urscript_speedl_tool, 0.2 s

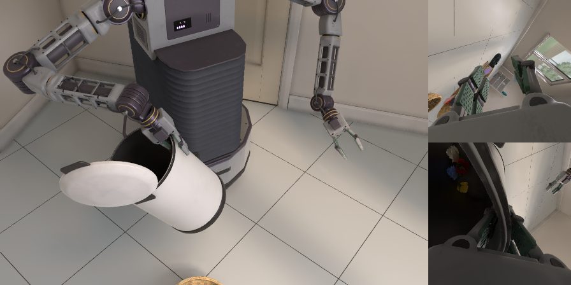R -102 924 939, 54 84 3, 81 -53 25, 9. L 537 1167 1179, 40 33 -86, 81 -56 16, 57. Camera 1533, 0 69 72, 100 0 0

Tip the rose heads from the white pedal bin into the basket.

speedl(in_tool([-0.025, 0.219, 0.045, -0.02, 0.05, -0.09]), a=5) # right
rq_move(255) # right
speedl(in_tool([-0.100, -0.194, 0.065, -0.13, -0.18, 0.00]), a=5) # left
rq_move(126) # left
